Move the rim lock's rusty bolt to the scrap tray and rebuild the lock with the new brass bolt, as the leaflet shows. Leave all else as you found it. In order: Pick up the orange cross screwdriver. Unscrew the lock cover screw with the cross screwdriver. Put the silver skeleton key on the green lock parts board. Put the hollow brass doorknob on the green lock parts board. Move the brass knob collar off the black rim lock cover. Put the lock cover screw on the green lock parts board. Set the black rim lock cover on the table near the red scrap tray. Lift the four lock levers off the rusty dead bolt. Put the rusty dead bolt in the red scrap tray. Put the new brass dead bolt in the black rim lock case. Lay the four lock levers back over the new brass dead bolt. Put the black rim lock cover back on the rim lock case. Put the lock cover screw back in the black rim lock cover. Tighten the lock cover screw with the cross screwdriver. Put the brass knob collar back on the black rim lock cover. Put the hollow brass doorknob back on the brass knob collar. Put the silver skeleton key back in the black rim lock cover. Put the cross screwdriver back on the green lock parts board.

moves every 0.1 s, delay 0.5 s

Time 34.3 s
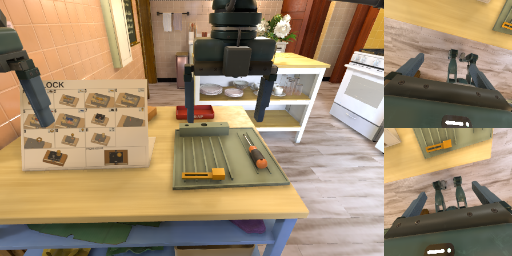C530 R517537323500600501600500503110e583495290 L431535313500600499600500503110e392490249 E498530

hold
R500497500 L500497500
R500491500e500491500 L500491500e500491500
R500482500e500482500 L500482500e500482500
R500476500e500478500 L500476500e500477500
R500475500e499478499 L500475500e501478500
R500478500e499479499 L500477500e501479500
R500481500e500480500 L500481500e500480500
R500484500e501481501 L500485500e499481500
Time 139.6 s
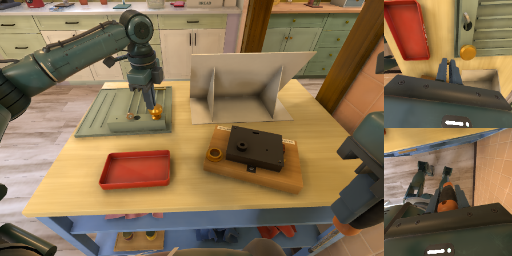C542 R550553273500600500600500510033e619506248 L466583367500600500520500598008e409544319 E519542

L477530509
L491534504
L500527501500501500500
L501518500
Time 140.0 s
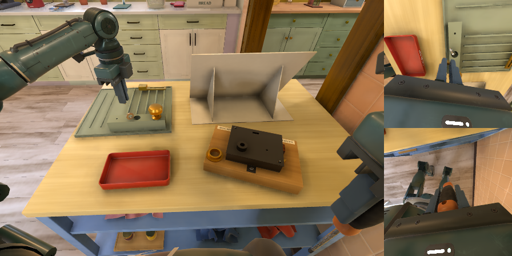C542 R550552273500600500600500509033e619506248 L443584375500600500520500598008e401544314 E519542

L501509500500500500500
hold
L500500499
L500500499
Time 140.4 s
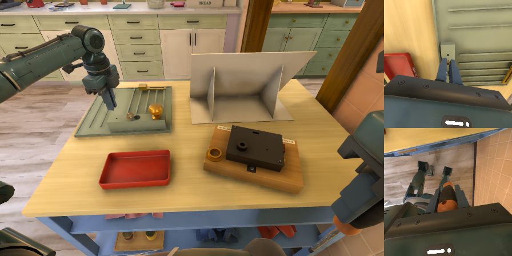C542 R550552273500600500600500510033e619506248 L434597378500600500520500598008e400547312 E519542

hold
hold
hold
L500501500
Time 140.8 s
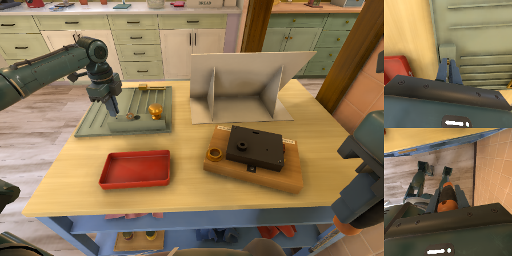C542 R550552273500600500600500510033e619506248 L435600378500600500520500598008e400548312 E519542

L500503500
L500505500
L500505500
L500505500
L500505500
L500505500
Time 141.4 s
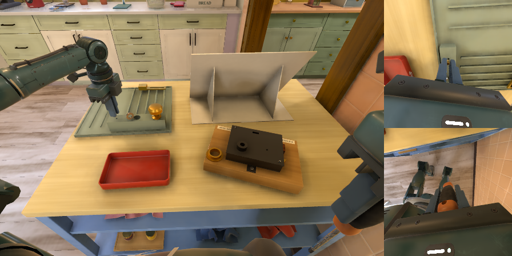C542 R550552273500600500600500510033e619506248 L435601378500600500520500598008e400548312 E519542

L500505500
L500505500
L500505500
L500504500
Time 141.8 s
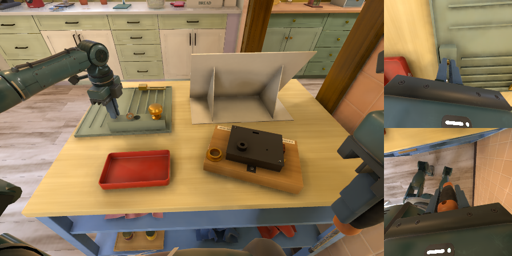C542 R550552273500600500600500510033e619506248 L435603378500600500520500598008e400549312 E519542

L500500500
hold
hold
hold
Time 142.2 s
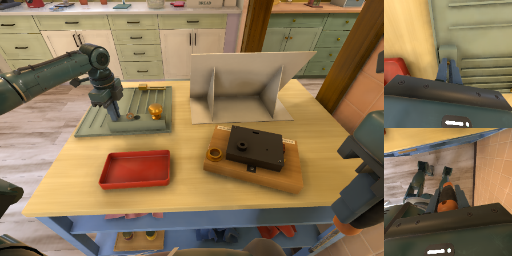C542 R550552273500600500600500510033e619506248 L435605378500600500520500598008e400549312 E519542

hold
hold
L500500500500500500517
hold
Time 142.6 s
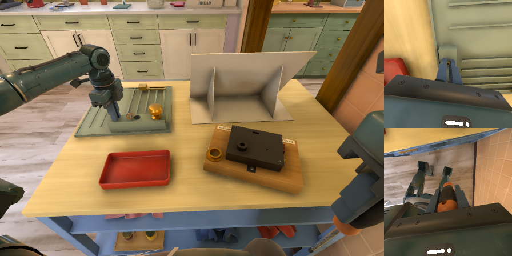C542 R550552273500600500600500510033e619506248 L435605378500600500520500598008e400549312 E519542

hold
hold
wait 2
L500491500
L500480500
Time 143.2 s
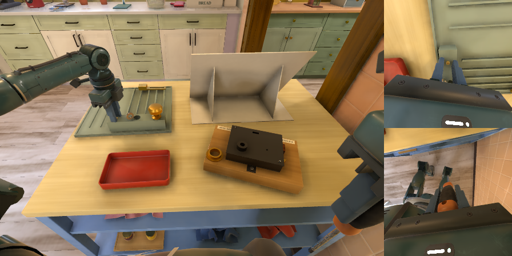C542 R550552273500600500600500510033e619506248 L435605378500600500520500598025e400549312 E519542

L501468500
L504461498500501500520
L519465492500505500500
L535474486500510500500
L545486483500512500500
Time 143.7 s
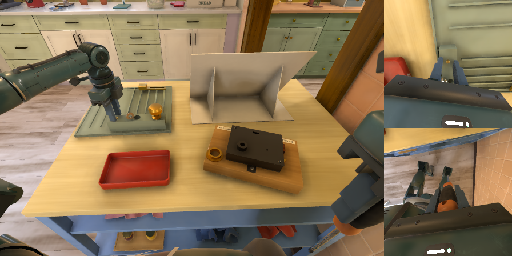C542 R550552273500600500600500510033e619506248 L435601378500600500520500598025e400548312 E519542

L549494481500513500500e514498511
L551499480500514500500
L550499480500514500500
L551499479499514500500
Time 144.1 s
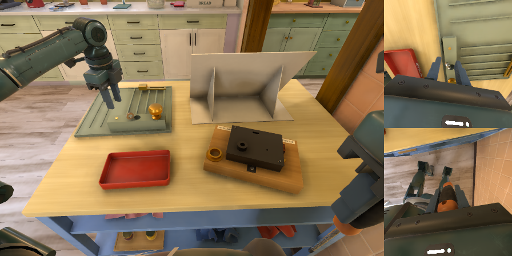C542 R550552273500600500600500510033e619506248 L443586375500600500528500596042e401545314 E519542

L551499480499514500500
L551499480500514500500
L551498480500513500500e531499514
L549498481500513500500e533498513
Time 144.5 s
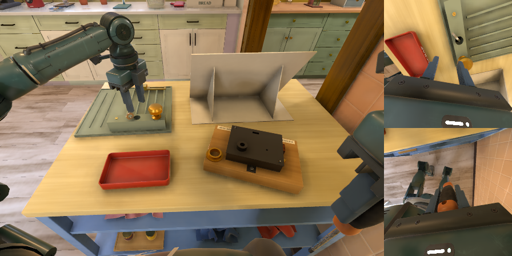C542 R550552273500600500600500510033e619506248 L465585366500600500547500588045e408545319 E519542

L550498481500514499500e536498512
L550499480500514499500e537498510
L550499480500513500500e539497508
L550498481500513500500e542488507
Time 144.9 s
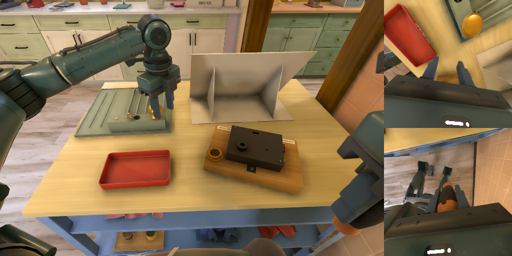C542 R550552273500600500600500510033e619506248 L487584358499600500564500577045e421546325 E519542

L551498480500514500500e542488504
L549499481500516500500e543494501
L547502481500517499500e542496499
L537510485500511499500e533504497
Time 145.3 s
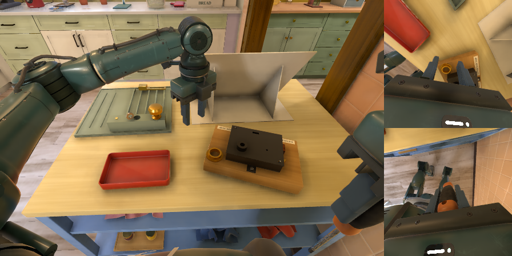C542 R550553273500600500600500510033e619506248 L509584349500600500579500562045e438545330 E519542

L525516491e522508497
L512519495
L504516499
L500509500
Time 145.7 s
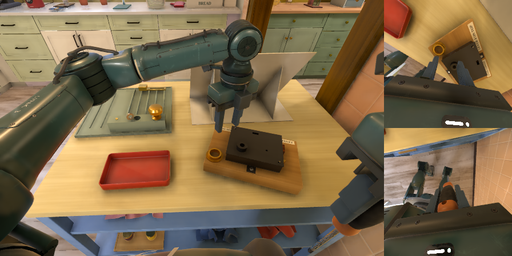C542 R550552273500600500600500509033e619506248 L530583340500600500591500541045e457540331 E519542

L500503500500500500500
hold
hold
hold
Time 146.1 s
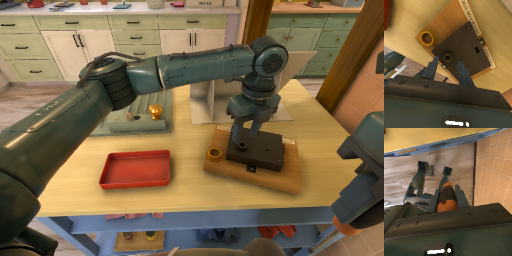C542 R550552273500600500600500510033e619506248 L537590337500600500592500538045e463544330 E519542

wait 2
L499507501
L499514501
L499517500
L500515500
L500508500
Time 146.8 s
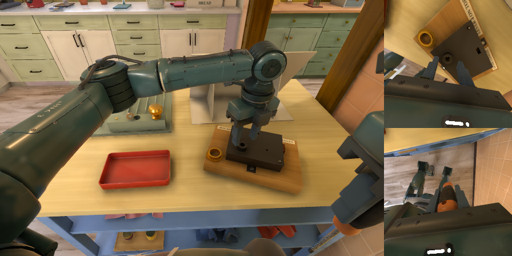C542 R550552273500600500600500509033e619506248 L537591337500600500592500538045e463545330 E519542

L500503500
hold
L500500500500500500460
L500500500500500500460
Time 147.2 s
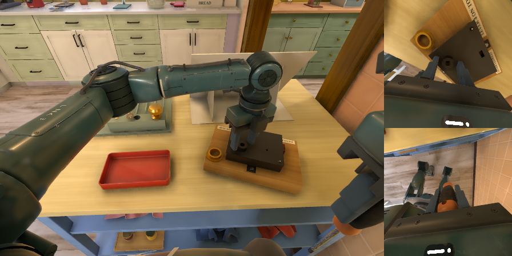C542 R550552273500600500600500509033e619506248 L537598338500600500592500538045e463548329 E519542

L500500500500500500460
L500500500500500500466
hold
hold
hold
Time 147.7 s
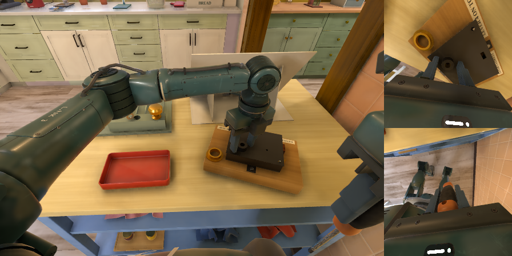C542 R550552273500600500600500509033e619506248 L537598338500600500592500538038e463548329 E519542

hold
L500492500
L499484500
L496472500
L489466500500502500500
L474472500500507499500
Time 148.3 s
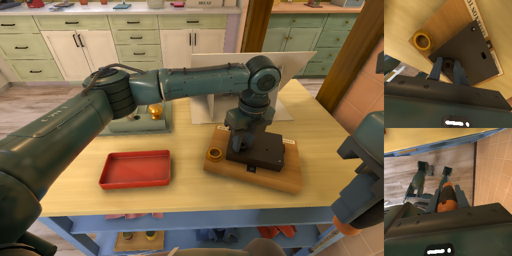C542 R550552273500600500600500510033e619506248 L537598338500600500592500538027e463548329 E519542

L458486500500513499500e458493504
Re500500500 L448495501500515500500
L446498501500515500500
L447499501500515500500
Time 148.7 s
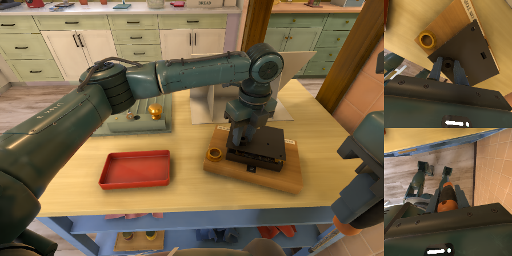C542 R550552273500600500600500510033e619506248 L534588338499600500593501537027e461544330 E519542

L446500501500514501500
L446499501500514500500
L445500501500515500500
L446499501500515500500
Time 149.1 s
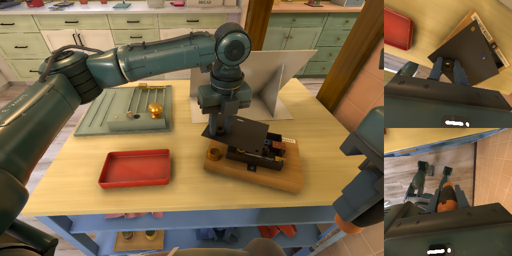C542 R550552273500600500600500510033e619506248 L514584338500600500598500517027e441542330 E519542

L446499501500514500500
L446500501500514500500
L446499501500514501500
L446499501500515501500
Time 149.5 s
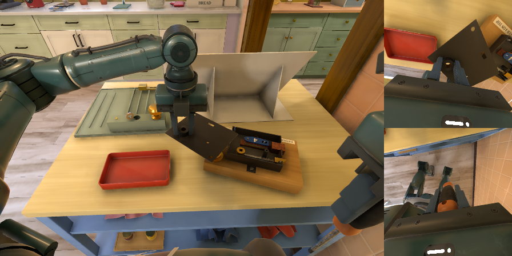C542 R550552273500600500600500510033e619506248 L491585339500600500600500495027e418543324 E519542

L446499501500515500500
L447499500500514500500
L446499500500514500500
L446499501500515500500
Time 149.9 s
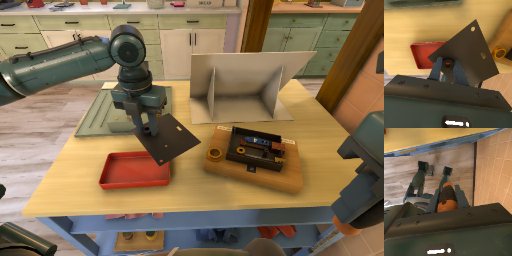C542 R550552273500600500600500510033e619506248 L467585339500600500596500473027e398543312 E519542

L446499501500515500500
L448500501499515501500
L448502501500515501500
L453514501500513500500
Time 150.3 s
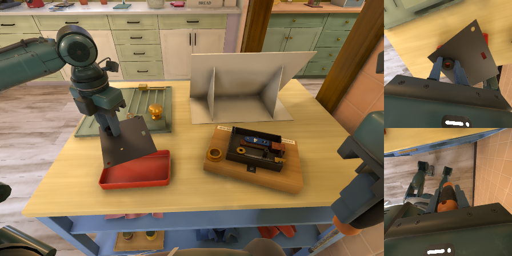C542 R550552273500600500600500509033e619506248 L443585339500600500588500453027e384541295 E519542

L462527500500510500500
L479540500499506500500e496501491
L492547500e500504500
L500543501
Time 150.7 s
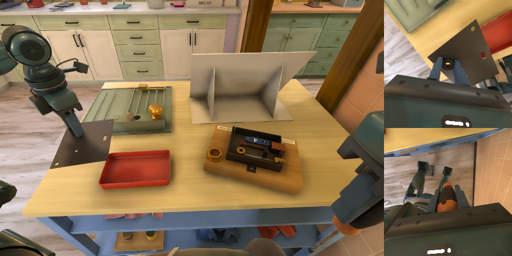C542 R550552273500600500600500509033e619506248 L420585340500600500575500434027e376538279 E519542

L501535500500500500500
L501526500
L501516500
L501507500
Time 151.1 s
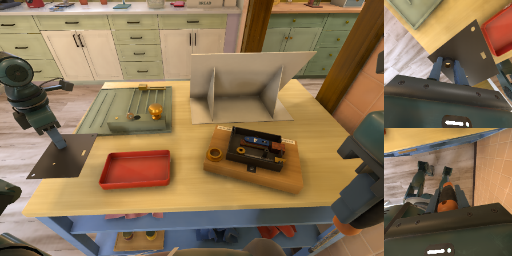C542 R550552273500600500600500509033e619506248 L409602340500600500568500427027e375537274 E519542

hold
hold
hold
L500500500
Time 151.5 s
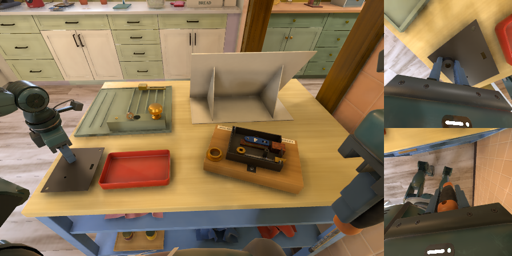C542 R550552273500600500600500510033e619506248 L409614340500600500568500427027e376538276 E519542

L500502500499500499500
L500503500
L500503500500500499500
L501504499
L501504499
L500504500500500500500
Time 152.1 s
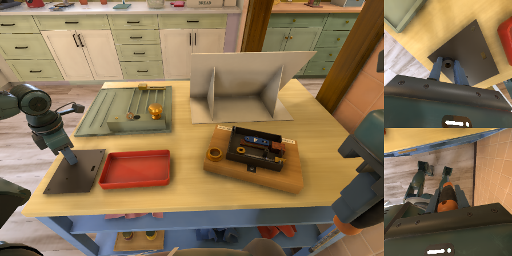C542 R550552273500600500600500510033e619506248 L409615340500600500568500427027e376538277 E519542

L500499500
hold
hold
hold
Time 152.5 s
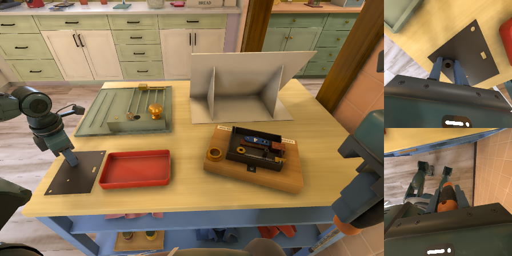C542 R550552273500600500600500510033e619506248 L409616340501600500568499427027e376538277 E519542

hold
hold
L500500500500500500517
hold
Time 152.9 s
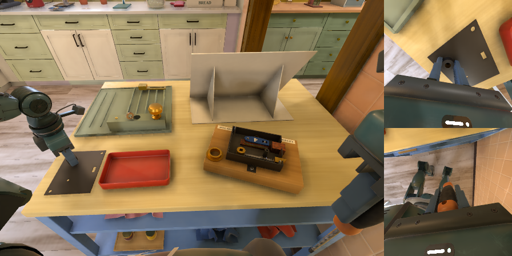C542 R550552273500600500600500509033e619506248 L409616340501600500568499427027e376538277 E519542

hold
hold
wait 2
L500491500
L500481500
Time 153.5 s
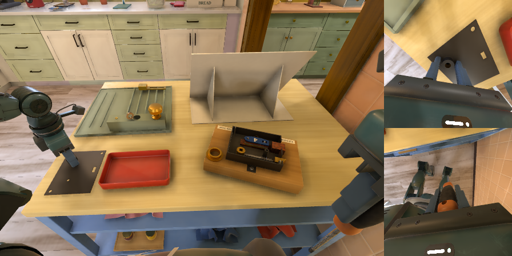C542 R550552273500600500600500510033e619506248 L409616340501600500568499427044e376538277 E519542

L499470499
L500463499
L505458500
L511457500500498500492
L520468500499492500500
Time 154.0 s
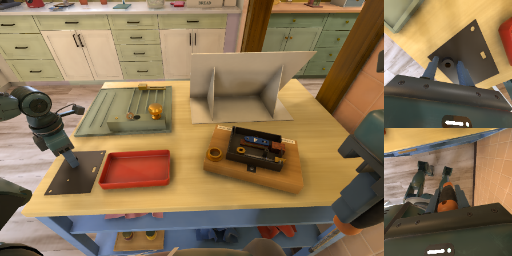C542 R550552273500600500600500510033e619506248 L409614340501600500568499427044e375538276 E519542

L531481500498486500500
L542492501497482499500
L549497501497480499500
L552499500496479499500
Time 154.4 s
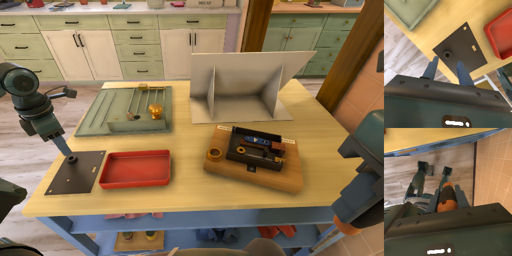C542 R550552273500600500600500509033e619506248 L410597340501600500569499427044e375537274 E519542

L554500500496479499500
L555499501497479499500e523508538
L554499501497478499500e525505536
L555499500497478498500
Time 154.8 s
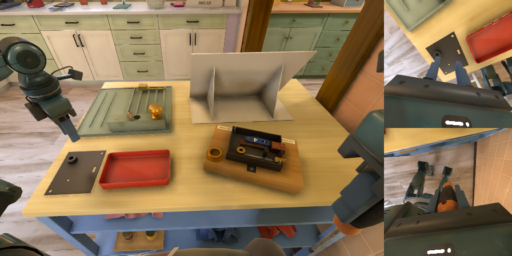C542 R550552273500600500600500510033e619506248 L425589340502600497583497444036e379539285 E519542

L555499500497478498500
L553498501497479499500
L554499501497479499500
L554499501497479498500
